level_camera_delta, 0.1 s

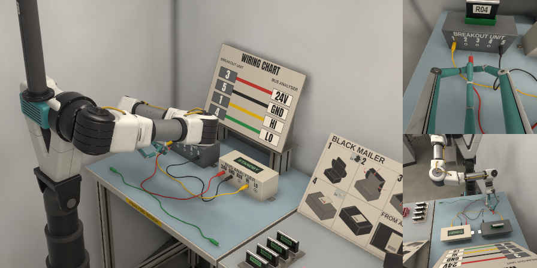R -139 1209 1979, 46 71 53, 42 35 -83, 13, tips 0 -5 196, 7 8 198, 20 -11 176. Camera 2122, 1 49 87, 100 -1 0

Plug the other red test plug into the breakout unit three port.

R526514511500514499487t500506498i493492497m500500501
